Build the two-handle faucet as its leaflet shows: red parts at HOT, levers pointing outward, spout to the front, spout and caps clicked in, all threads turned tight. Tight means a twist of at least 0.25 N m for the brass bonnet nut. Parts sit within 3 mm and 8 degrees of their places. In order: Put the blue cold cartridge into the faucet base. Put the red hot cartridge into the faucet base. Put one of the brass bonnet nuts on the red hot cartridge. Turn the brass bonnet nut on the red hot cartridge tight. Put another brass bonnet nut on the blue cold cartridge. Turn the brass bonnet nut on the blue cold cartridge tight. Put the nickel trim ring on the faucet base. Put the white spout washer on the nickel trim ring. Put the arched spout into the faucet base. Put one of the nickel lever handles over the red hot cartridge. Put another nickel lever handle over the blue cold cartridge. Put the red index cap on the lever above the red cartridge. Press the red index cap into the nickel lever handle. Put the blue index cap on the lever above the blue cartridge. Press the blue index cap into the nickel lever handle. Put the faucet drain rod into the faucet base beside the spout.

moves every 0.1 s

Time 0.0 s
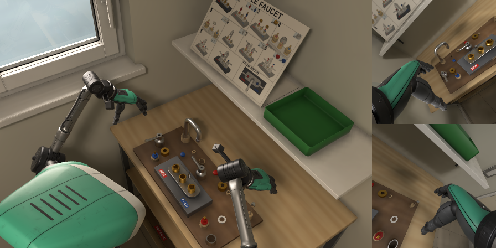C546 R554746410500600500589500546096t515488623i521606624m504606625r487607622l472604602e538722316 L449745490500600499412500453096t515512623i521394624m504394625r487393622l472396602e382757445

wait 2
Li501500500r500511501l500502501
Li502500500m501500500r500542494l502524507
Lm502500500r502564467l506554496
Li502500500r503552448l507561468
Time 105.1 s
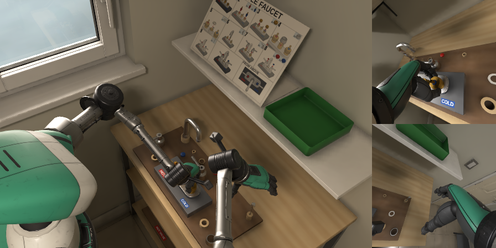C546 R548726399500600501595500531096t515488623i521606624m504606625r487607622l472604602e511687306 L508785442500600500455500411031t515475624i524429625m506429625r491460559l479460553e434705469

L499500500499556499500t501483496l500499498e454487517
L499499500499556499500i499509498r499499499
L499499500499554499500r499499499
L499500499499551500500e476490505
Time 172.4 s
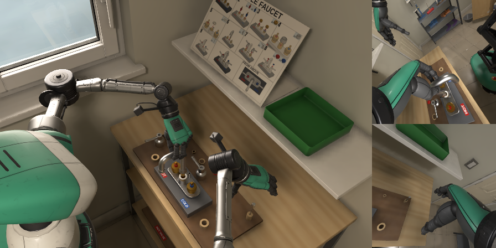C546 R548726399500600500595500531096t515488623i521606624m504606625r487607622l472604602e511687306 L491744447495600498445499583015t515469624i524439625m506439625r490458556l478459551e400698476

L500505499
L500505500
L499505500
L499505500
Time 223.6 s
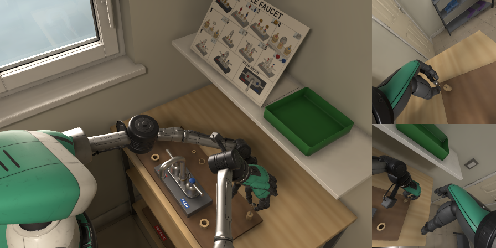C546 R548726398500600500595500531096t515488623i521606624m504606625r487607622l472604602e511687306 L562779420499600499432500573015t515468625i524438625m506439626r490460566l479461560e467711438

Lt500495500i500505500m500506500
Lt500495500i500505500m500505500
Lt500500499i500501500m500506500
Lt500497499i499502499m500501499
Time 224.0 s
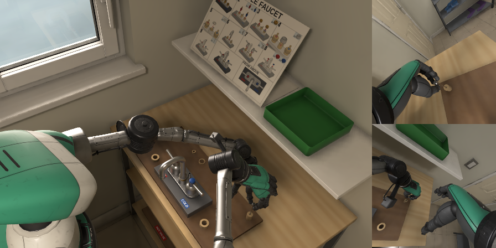C546 R548726398500600500595500531096t515488623i521606624m504606625r487607622l472604602e511687306 L562779420499600499432500573009t515466625i524442626m506444626r490460566l479461560e467711438

Lt500491497i499504498m500502498r500500498l500500498
Lt500492498i499503499m500500499r500500497
L500496500m500502499l500500497
L500490499r500500497
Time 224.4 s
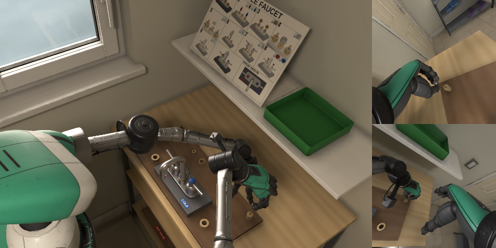C546 R548726398500600500595500531096t515488623i521606624m504606625r487607622l472604602e511687306 L562779420499600499432500573008t515465624i524441626m506443626r490460564l479461557e467711438

L500482500t501495499l500499498
L499475500
L495472503500501500500
L487474508i500503499r500499499
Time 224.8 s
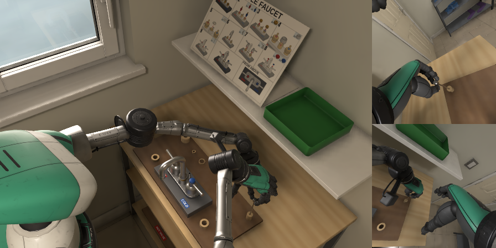C546 R548726398500600501595500531096t515488623i521606624m504606625r487607622l472604602e511687306 L561770420499600499432500573008t515466625i524441626m507444625r490460562l479460556e465706442

L477477515499502500500
L467479522499503500500e469484538
L461481526499504501500t501494498l500500499e464485537
L457483528499504501500t501493498i499504499r499500499e463488534
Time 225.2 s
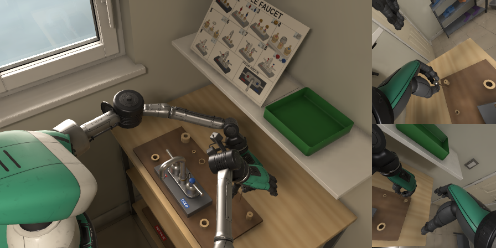C546 R548726399500600500595500531096t515488623i521606624m504606625r487607622l472604602e511688306 L549761428500600499435501576008t515465625i524442626m507444625r490459561l479460555e454700457

L456486529499504501500m499503499
L455488530499505501500r500499499l500500499
L455490530499505501500r500499499
L455490530499505501500
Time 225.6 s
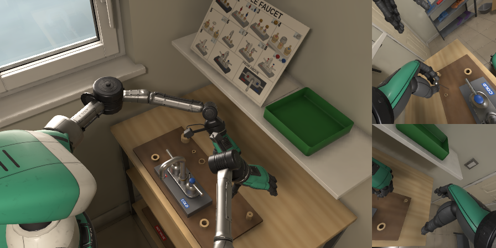C546 R548726398500600501595500531096t515488623i521606624m504606625r487607622l472604602e511687306 L531756441500600498440501580007t515465624i524441626m506444625r490458560l478460554e437698469

L456492529499505501500
L457494529499504501500e461497513
L460497526499503501500e465497510
L466500523499503501500e470499506
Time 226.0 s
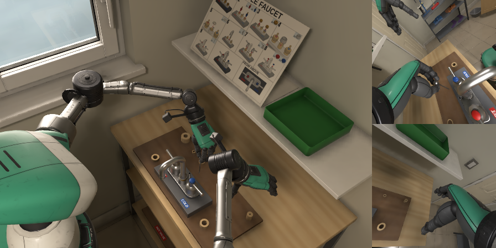C546 R548727398499600500595500531096t515488623i521606624m504606625r487607622l472604602e511688306 L513753452500600498444502583007t515465624i524441626m506444625r490458559l478460554e420697474

L475504517
L484509511
L491514504500501501500
L498511502
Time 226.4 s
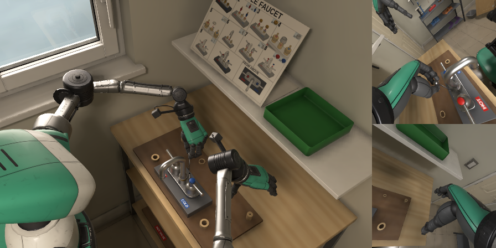C546 R548726398500600500595500531096t515488623i521606624m504606625r487607622l472604602e511687306 L506756457499600497446502584007t515465624i524441626m506444625r490458559l478460554e414698475

L500508501
hold
L500500500
hold
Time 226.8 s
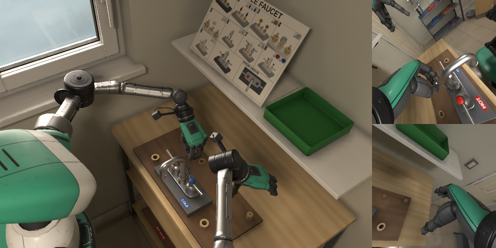C546 R548726399500600500595500531096t515488623i521606624m504606625r487607622l472604602e511687306 L506759457499600497446502584007t515465624i524441626m506444625r490458559l478460554e414699475

hold
hold
L500501500499500499500
L500503500497500497500
L500505501497499497500
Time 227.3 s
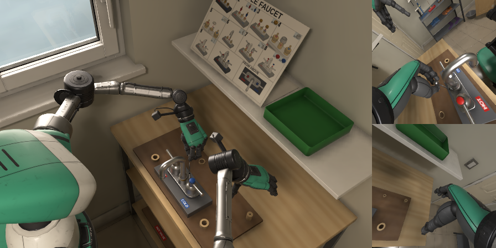C546 R548726398500600500595500531096t515488623i521606624m504606625r487607622l472604602e511687306 L506759457501600495446504584007t515465624i524441626m506444625r490458559l478460554e414699475

L500505501
L500505500499500499500
L500505499
L500505499
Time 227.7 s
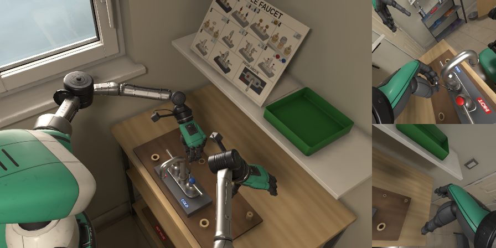C546 R548726398500600500595500531096t515488623i521606624m504606625r487607622l472604602e511687306 L506762458503600493446507584007t515465624i524441626m506444625r490458559l478460554e413700475

L500505500
L499505500
L499505500
L500504500
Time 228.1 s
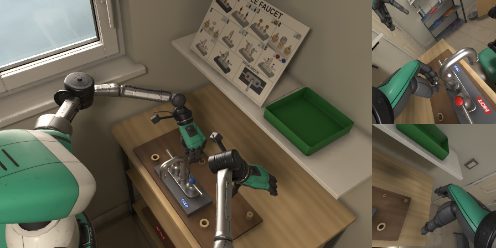C546 R548726398500600500595500531096t515488623i521606624m504606625r487607622l472604602e511687306 L506764458502600493446507584007t515465624i524441626m506444625r490458559l478460554e414701475

L500504500
L500505500
L500505500
L500505500
